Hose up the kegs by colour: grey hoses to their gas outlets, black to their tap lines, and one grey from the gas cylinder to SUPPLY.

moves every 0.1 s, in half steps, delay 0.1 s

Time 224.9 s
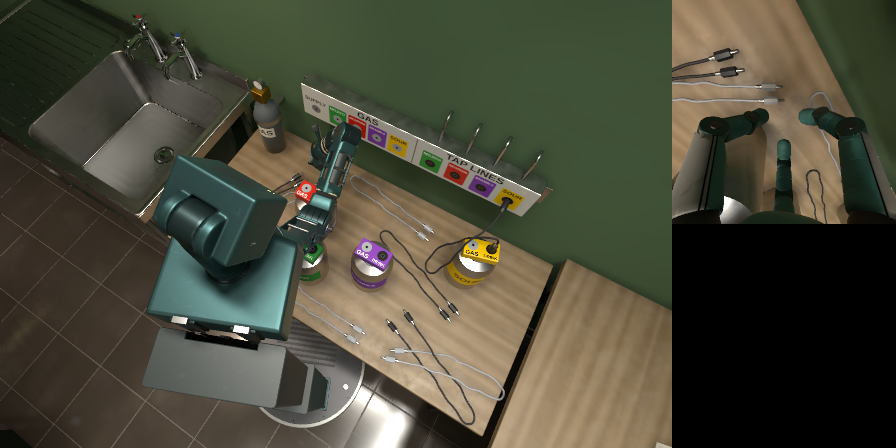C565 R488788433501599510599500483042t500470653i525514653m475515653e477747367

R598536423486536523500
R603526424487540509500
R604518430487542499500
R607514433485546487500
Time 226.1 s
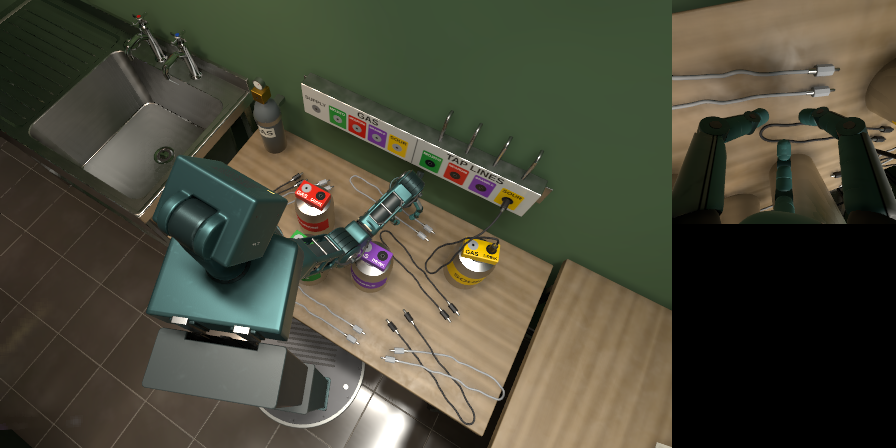C565 R549802396516596478520475405042t500470653i525514653m475515653e495750349

R566516495503550467500
R553512499504540471500
R537508503505530476500
R521506504505518485500
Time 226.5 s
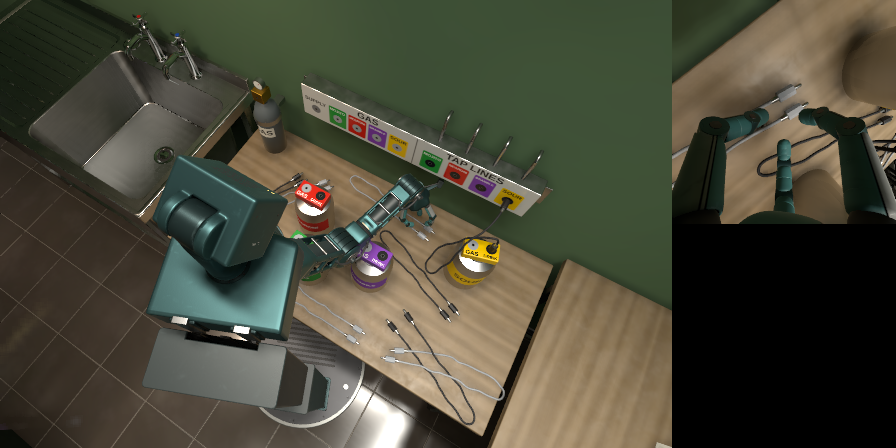C565 R562805395527592473482477404042t500470653i525514653m475515653e494750349

R511504504502508491500
R504502501
hold
hold
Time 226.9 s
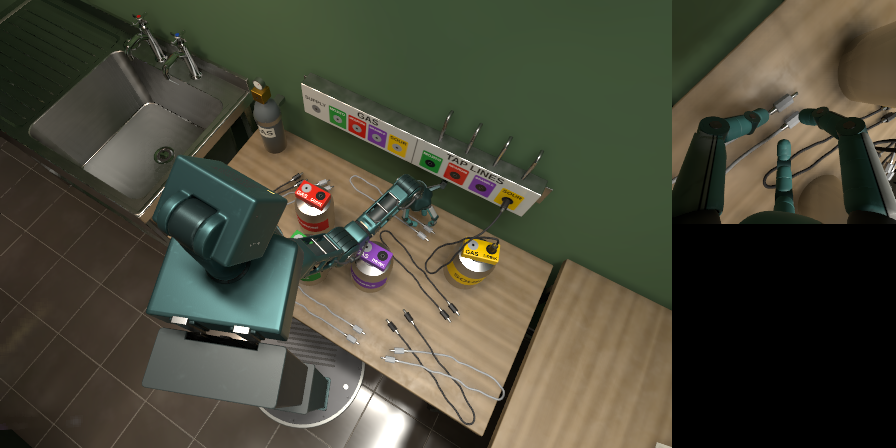C565 R565806395530591473475480405042t500470653i525514653m475515653e494750350

hold
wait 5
R513510501
R525520503
R529524504
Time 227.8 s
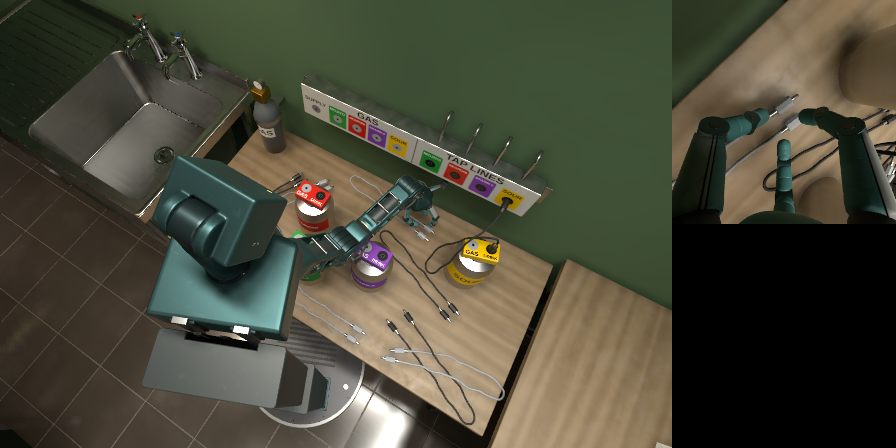C565 R566807395530591473476480405042t500470653i525514653m475515653e495750350

R525524503
R515528503
R504530501
R498526500
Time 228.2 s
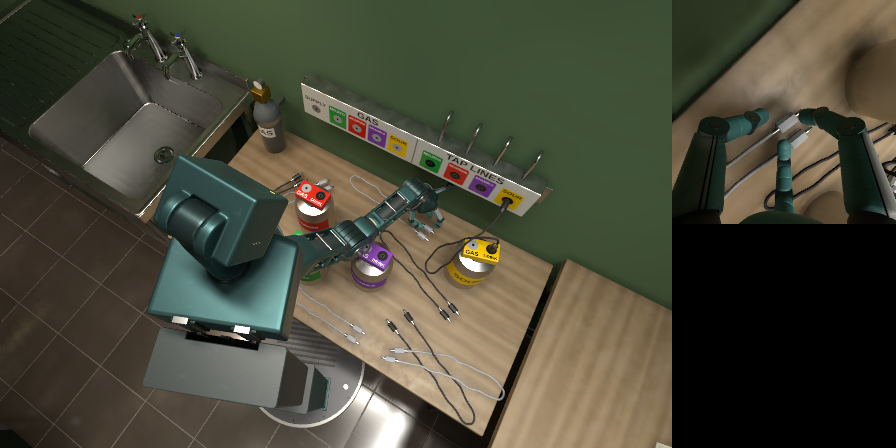C565 R570813396530591472475479405042t500470653i525514653m475515653e499746352

R498516500
R494508493
R487504484
R482500481
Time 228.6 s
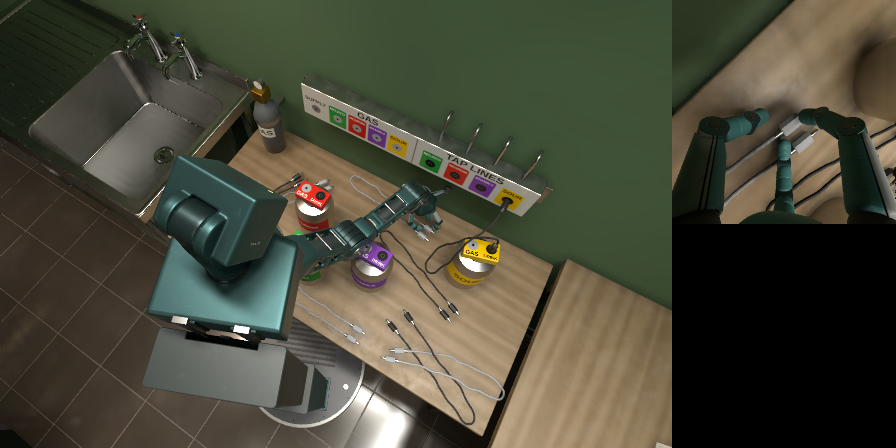C565 R570816395530591473476480405042t500470653i525514653m475515653e499746352

R482496483500502500500
R492484489
R495478495t500504500i497499500m503498500
R500502500500500500500t500506500i496497500m505497500
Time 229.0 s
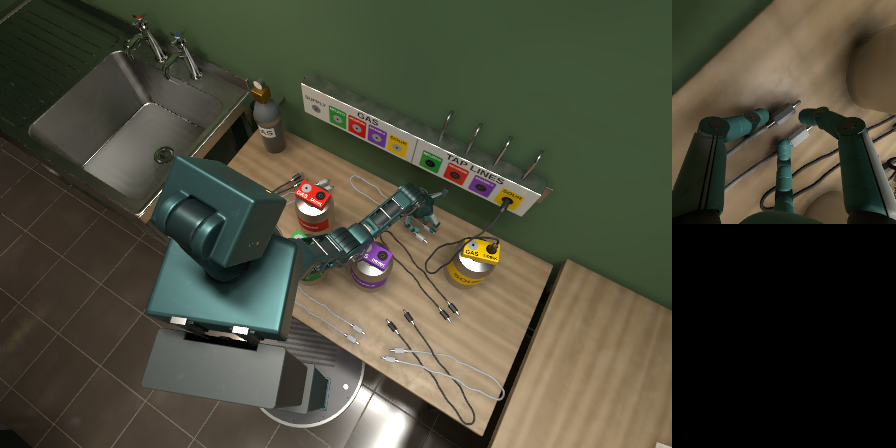C565 R567814393530591473475480405042t500471653i525514653m475514653e496750349

R502500502t500506500
Rt500505500i495497500m504497500
Rt500504498i496498498m505497498
Rt500504498i495497498m505497498
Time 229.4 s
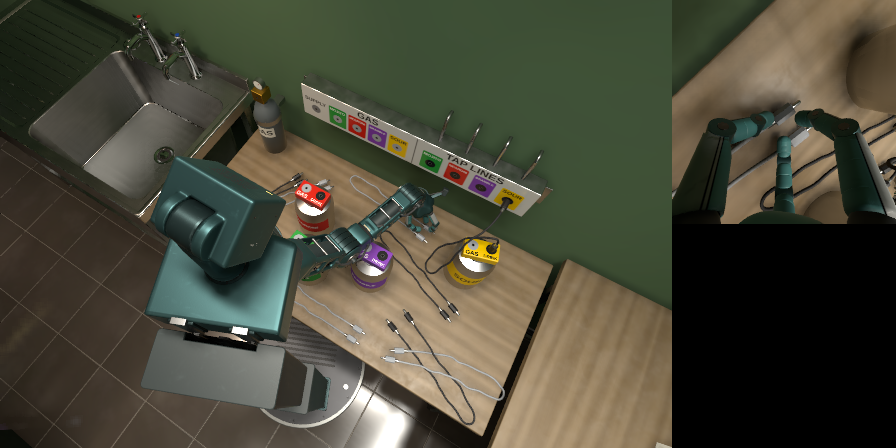C565 R567814393531591473475481405028t500478653i520511653m480511653e496750349

Rt500499500i499500500m501500500
R496492503498502502500t500499501
R491476506499504504500m498501501
R490466510
